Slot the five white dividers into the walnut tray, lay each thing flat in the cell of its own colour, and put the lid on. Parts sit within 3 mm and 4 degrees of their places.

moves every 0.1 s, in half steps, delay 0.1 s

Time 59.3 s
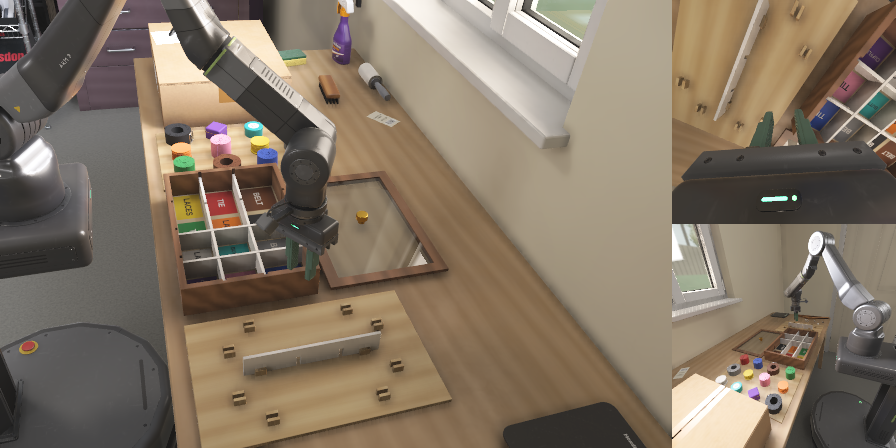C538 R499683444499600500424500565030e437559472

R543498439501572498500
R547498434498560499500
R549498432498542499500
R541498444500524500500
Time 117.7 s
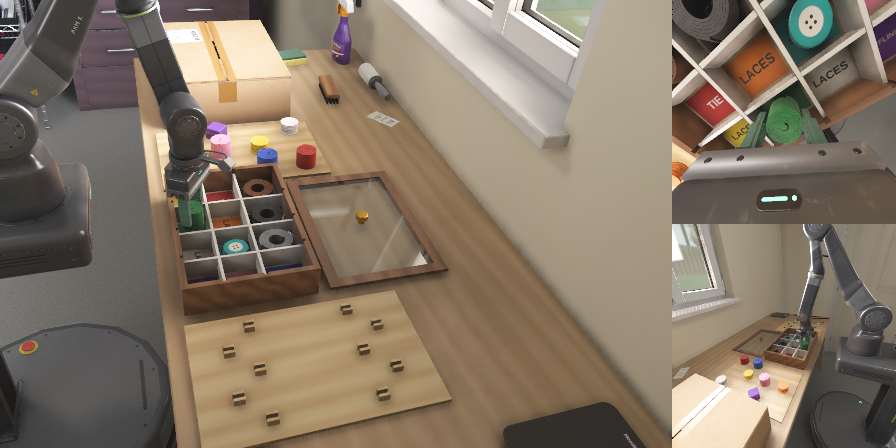C538 R439700500500600500478500402048e423551511

R498524499
R498516499
hold
hold
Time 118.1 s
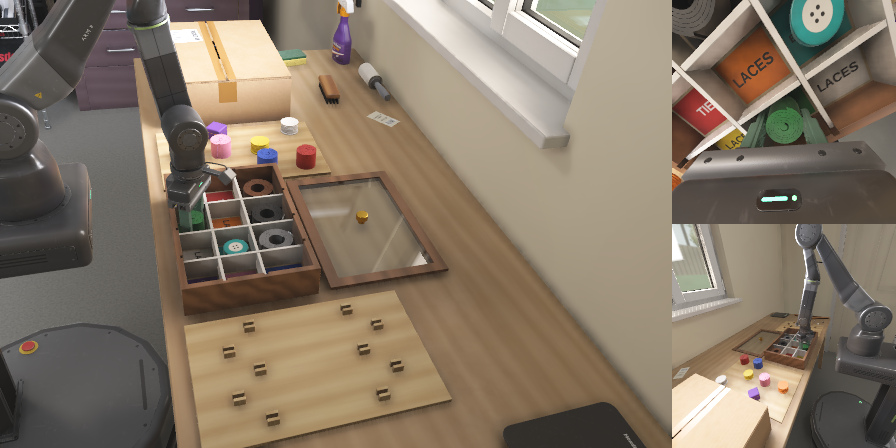C538 R439706500500600500478500402048e429556514

hold
hold
R498500499500500500510
hold
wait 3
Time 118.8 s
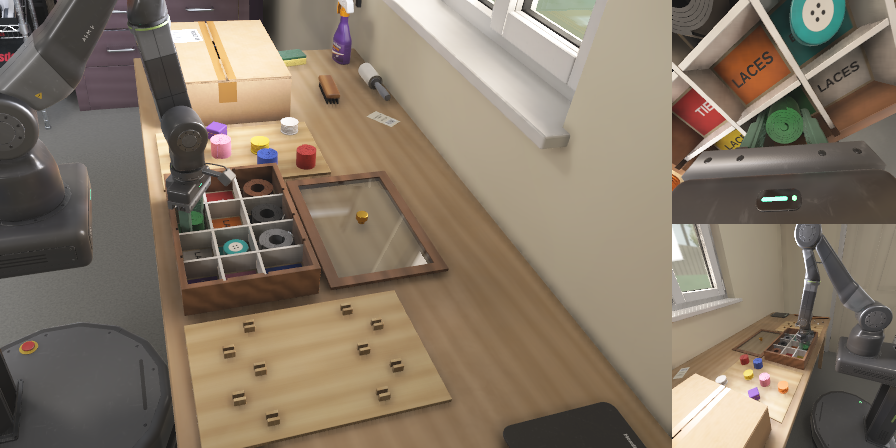C538 R438706500500600500478500402048e429557514

hold
R500496500
R498480499
R498458499
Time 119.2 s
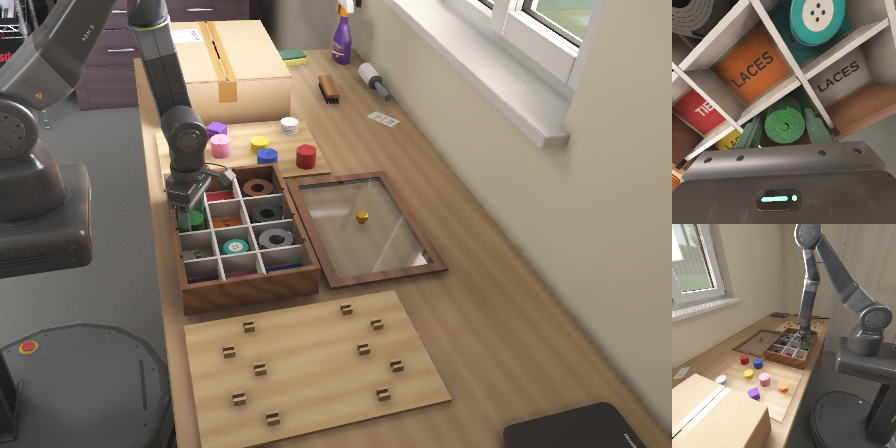C538 R439706501500600500478500402058e429556514

R498434499
R504422508
R518430540500504500500
R534450578500508500500
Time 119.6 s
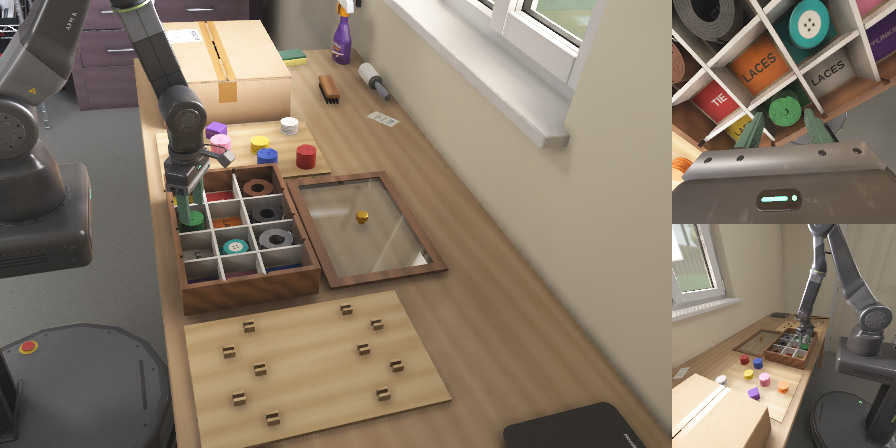C538 R439694501500600500478500402058e416546509

R545476602500514500500
R548496610500520500500
R550506613502522501500
R550506611502522501500
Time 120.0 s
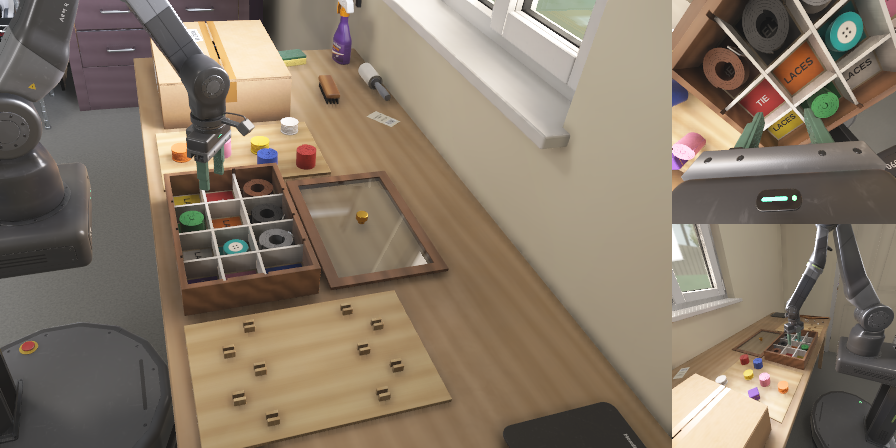C538 R448687521500600499469499405058e410544515

R550504611500520500500
R550504613500520500500
R548504612503520499500
R547504608503518499500
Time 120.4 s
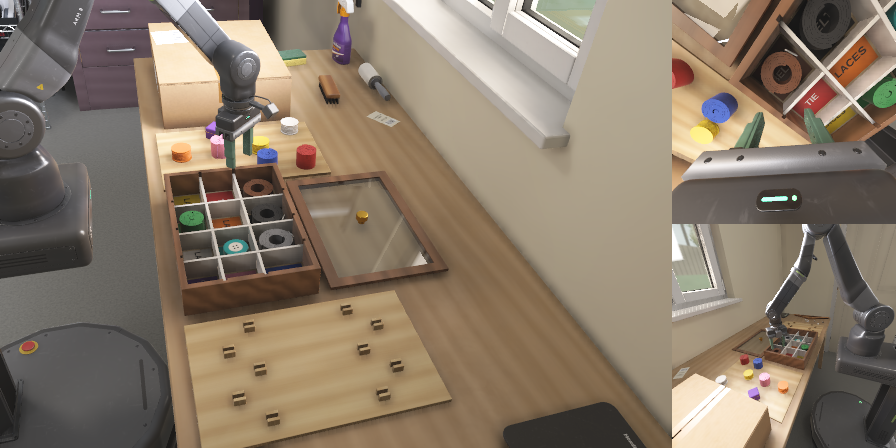C538 R460688545500600499454499411058e413552528

R543502596503512499500
R537502583500508500500
R528500560
R518500538503500499500
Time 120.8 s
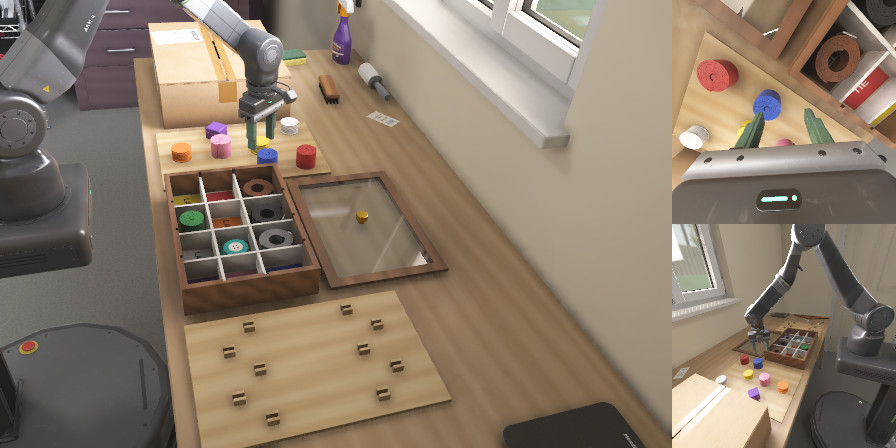C538 R469689567500600499445499416058e417560538

R507498515
R501498503
hold
hold
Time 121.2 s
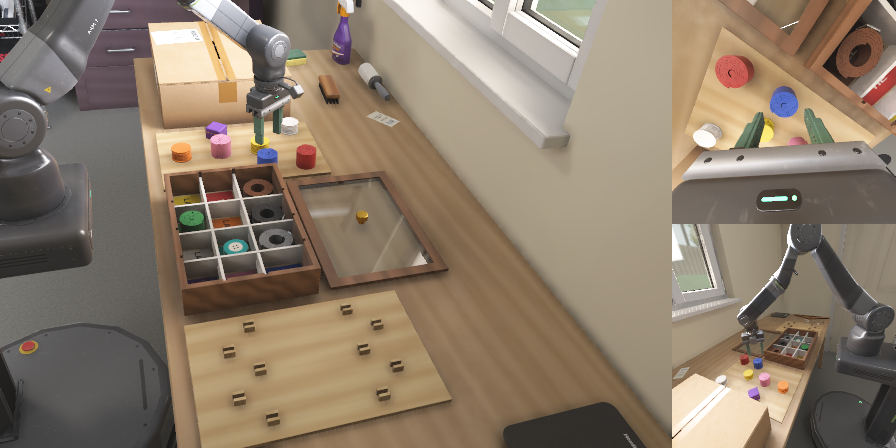C538 R472689572500600500445500416058e418562540

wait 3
R499498497
hold
hold
R497522497500500500511
R494546498
R494564500
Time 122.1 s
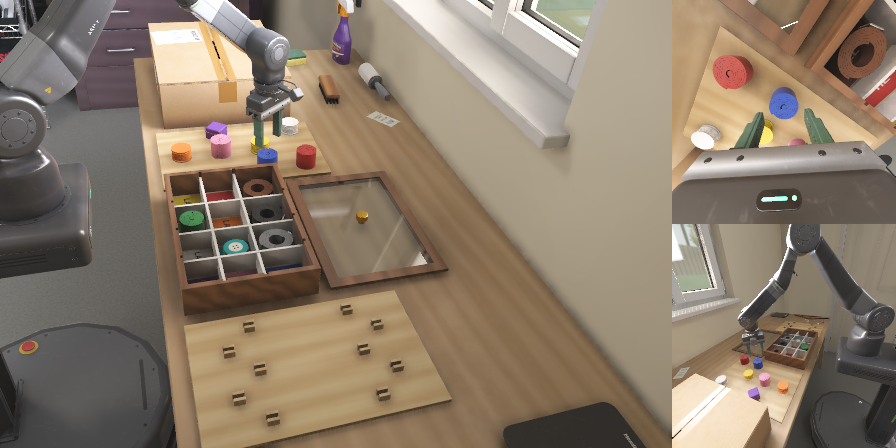C538 R472693572500600500445500417058e418563541

R496568499
R499558497
R499538497
R499518497
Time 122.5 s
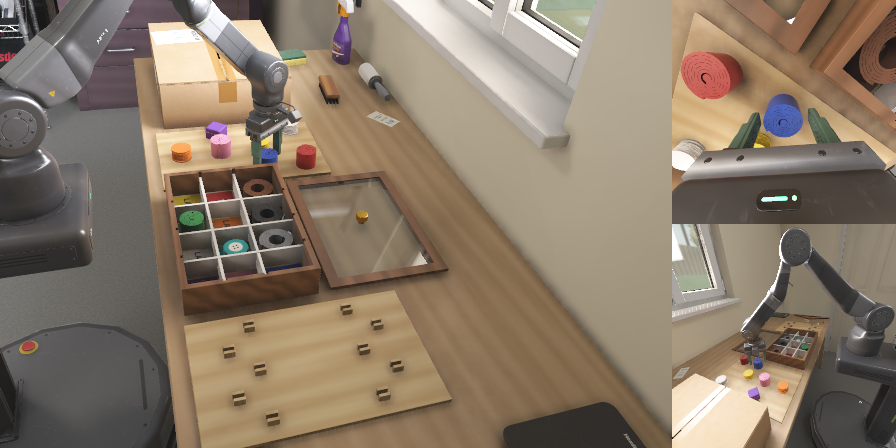C538 R471706572500600500445500416069e423572546

hold
hold
hold
R500498500500500500476
hold
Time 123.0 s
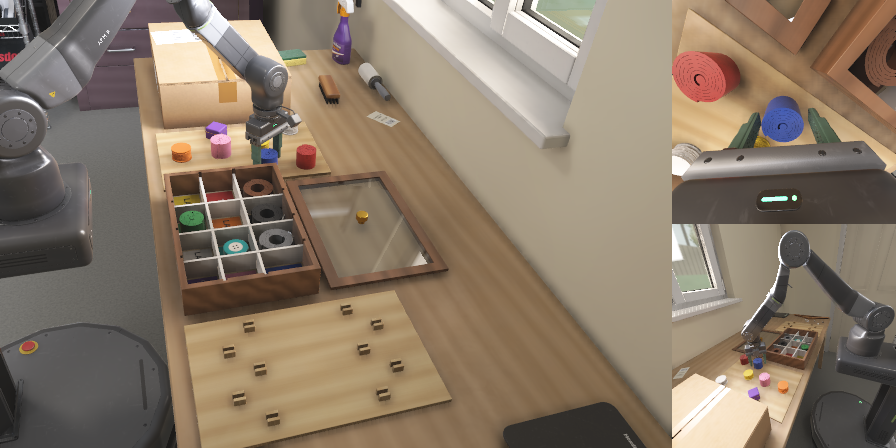C538 R471708572500600500445500416069e424573547

R499498497
hold
hold
hold
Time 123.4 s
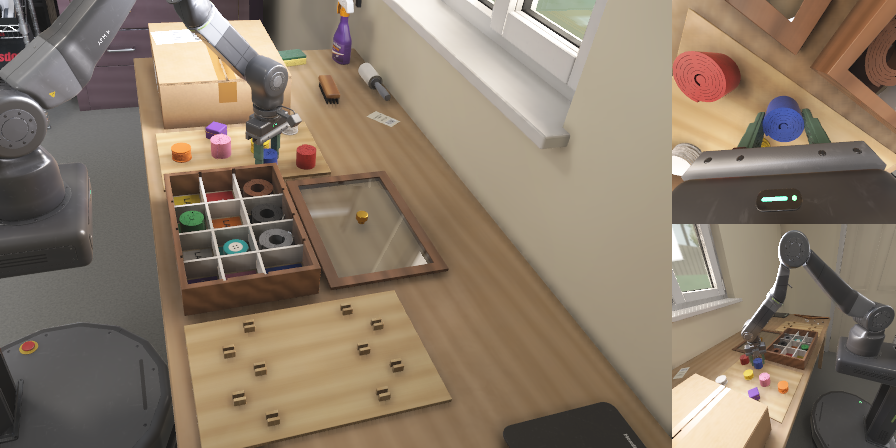C538 R471708572500600500445500416050e424573547

hold
hold
R498486499
R498466499
R499438496
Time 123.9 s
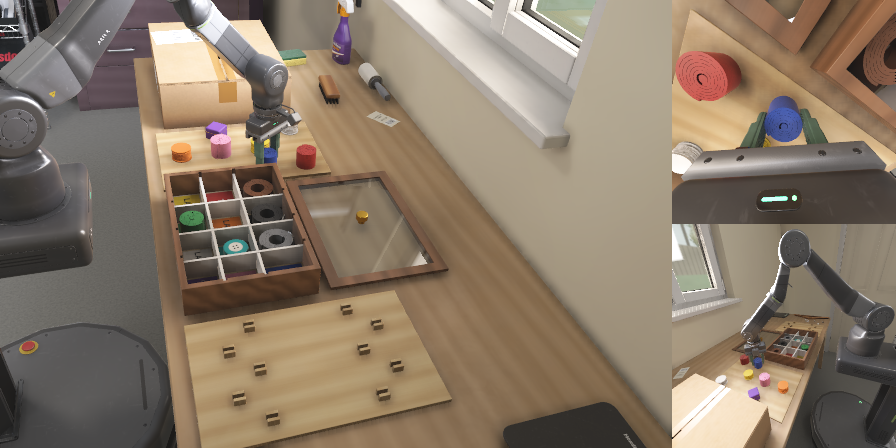C538 R471706572500600500445500416047e423573546

R500412487
R506408466
R514424431
R520452401
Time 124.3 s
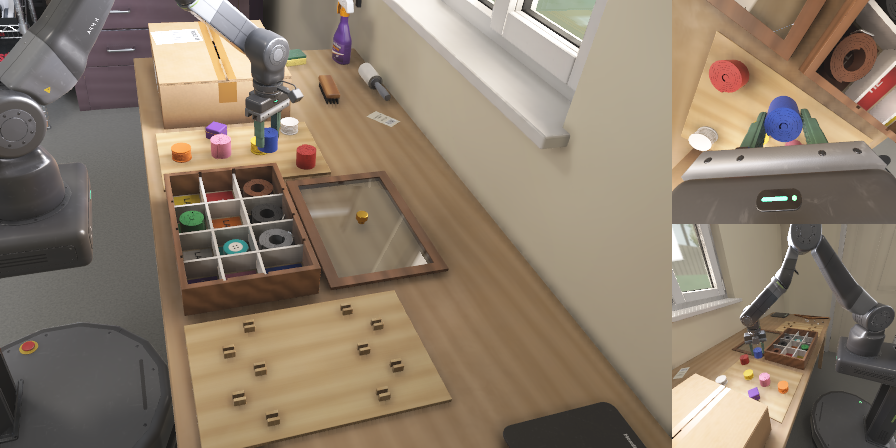C538 R472689567500600500445500416047e418562539

R521478386
R522494383
R523498379
R523498379
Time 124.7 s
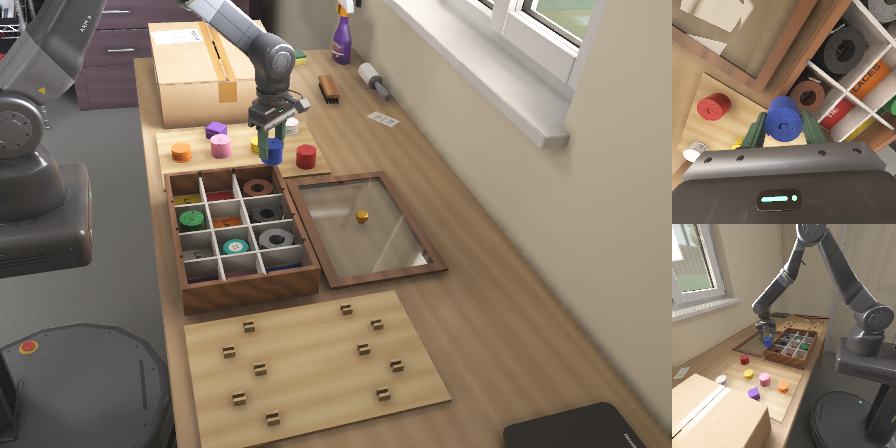C538 R477684543500600500445500416047e420555525

R523498381
R523498381
R523500381
R523500381
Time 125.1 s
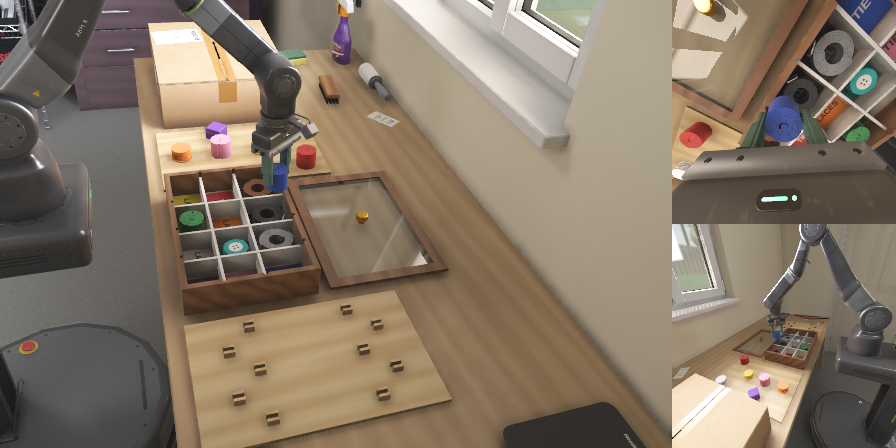C538 R482684517500600500445500416047e425552512

R523498381
R523498381
R523498381
R521502391
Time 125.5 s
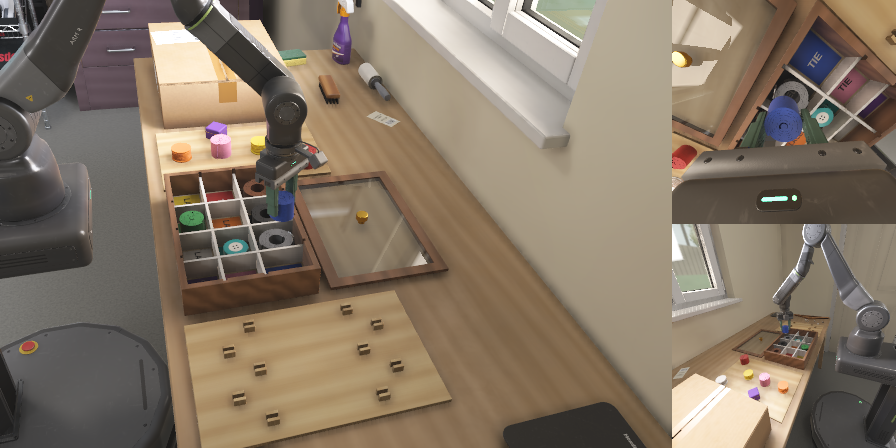C538 R487684491500600501445500416047e429552498

R518506405
R512512428
R507518456
R503516480
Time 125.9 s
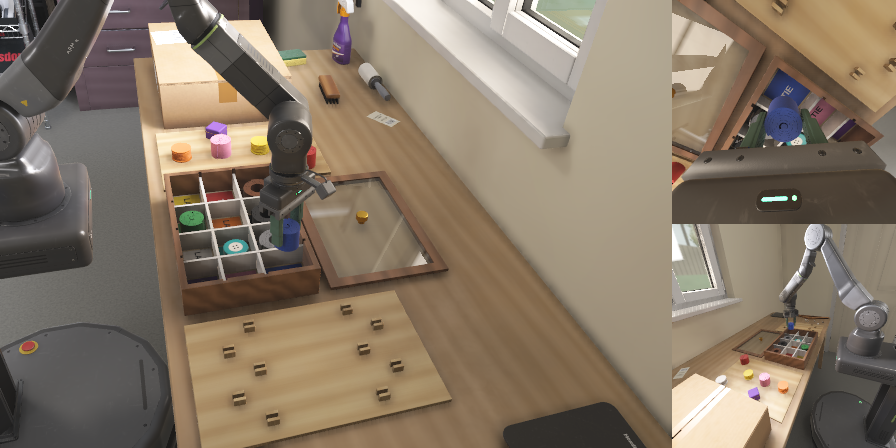C538 R490686472500600500445500416047e433555487

R500506494
R498500499
hold
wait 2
R497498501
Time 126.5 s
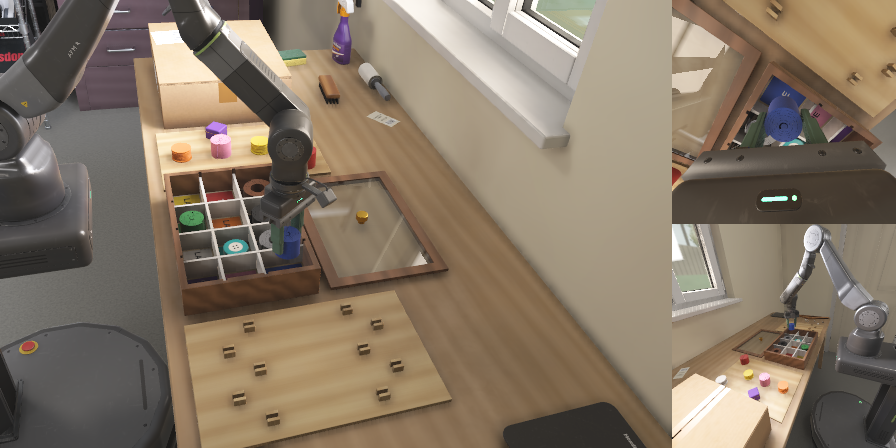C538 R490688470500600500445500416047e435556485

R497498503
hold
R497498503
hold
hold
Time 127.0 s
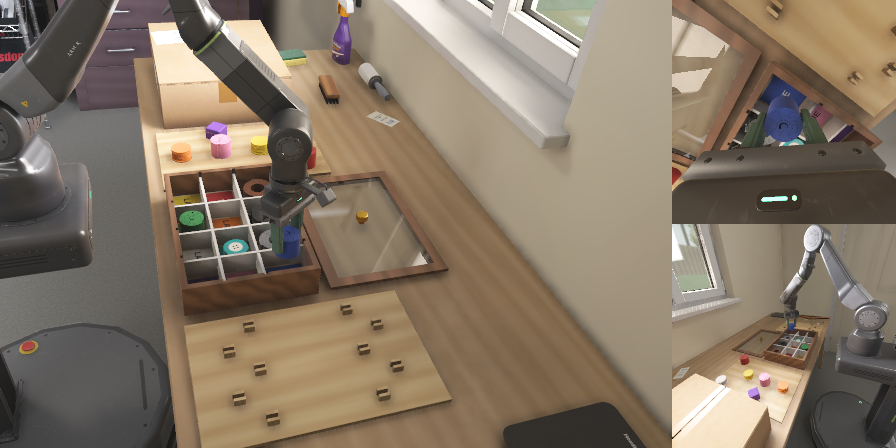C538 R490688471500600500445500416047e435556486

R500510500
R500522500
R500534500
R498538499
